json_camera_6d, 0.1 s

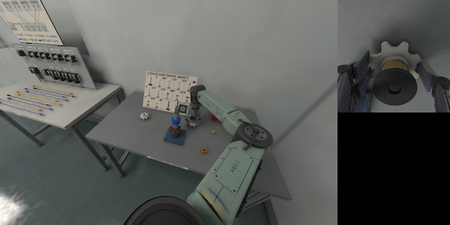R 167 66 802, 0 76 64, 99 7 -8, 67. Base. Camera 603, 0 -76 -65
{"arm": {"position": [0.167, 0.066, 0.802], "rotation": [0.106, -0.641, 0.760, 0.994, 0.066, -0.083], "gripper": 0.067}, "base": [0.000, 0.000, 0.000]}

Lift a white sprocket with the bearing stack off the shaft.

{"arm": {"position": [0.167, 0.073, 0.807], "rotation": [0.106, -0.642, 0.760, 0.994, 0.067, -0.082], "gripper": 0.059}, "base": [0.000, 0.000, 0.000]}
